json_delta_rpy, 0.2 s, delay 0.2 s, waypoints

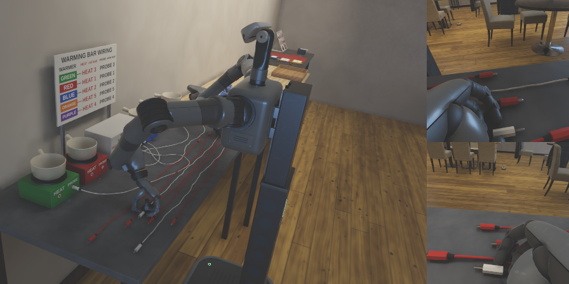R 303 -524 5, -8 -51 -86, -96 26 -7, 9, tips 17 29 108, 25 64 109, 6 44 75, -13 41 67. L 304 387 0, 0 50 -87, 98 19 11, 9, tips 17 -29 107, 26 -64 109, 6 -44 75, -13 -40 66. Base. Camera -207 1378 827, 25 -88 -41, -93 -33 13

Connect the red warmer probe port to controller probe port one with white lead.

{"right": {"position": {"x": 1.0, "y": 0.3, "z": -8.3}, "rotation": {"roll": 0.0, "pitch": 0.1, "yaw": 0.0}, "thumb": {"thumb_x": -0.8, "thumb_y": 0.4, "thumb_z": 0.1}, "index": {"index_x": -0.3, "index_y": -0.4, "index_z": 0.0}, "middle": {"middle_x": 0.0, "middle_y": 0.2, "middle_z": -0.7}, "ring": {"ring_x": 0.0, "ring_y": 0.0, "ring_z": 0.1}}, "left": {"position": {"x": 0.5, "y": 0.3, "z": -4.8}, "rotation": {"roll": 1.2, "pitch": -0.4, "yaw": 0.1}, "thumb": {"thumb_x": 0.0, "thumb_y": 1.0, "thumb_z": 1.0}, "index": {"index_x": 0.1, "index_y": 0.5, "index_z": 0.0}, "middle": {"middle_x": 0.0, "middle_y": 0.1, "middle_z": -0.1}, "ring": {"ring_x": 0.0, "ring_y": -2.0, "ring_z": 2.1}}}
